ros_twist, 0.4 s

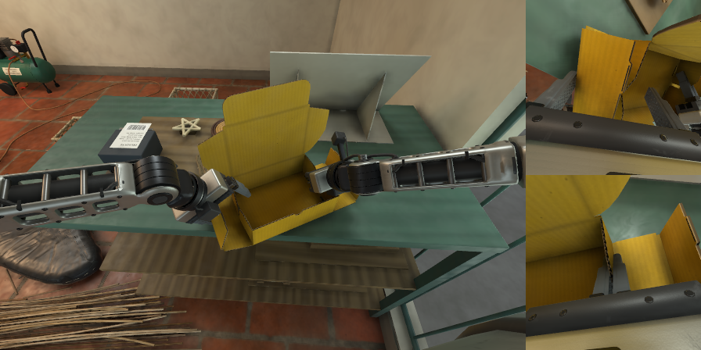R 501 -234 850, 69 16 -71, 22 -98 0, 2. L 426 4 880, 26 -44 -86, 18 -85 49, 101. Base. Head -12 49. Camera 116 -15 1329, 65 -14 -75, -21 -98 0

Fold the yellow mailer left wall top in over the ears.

right_twist: {linear: {x: 0.001, y: 0.000, z: -0.001}, angular: {x: 0.00, y: 0.00, z: 0.00}}
right_gripper: {position: 0.000}
left_twist: {linear: {x: 0.012, y: -0.056, z: 0.071}, angular: {x: -0.21, y: -0.04, z: 0.01}}
left_gripper: {position: 0.100}
cmd_vel: {linear: {x: 0.000, y: 0.000}, angular: {z: 0.000}}
head: {pan: 0.00, tilt: 0.00}
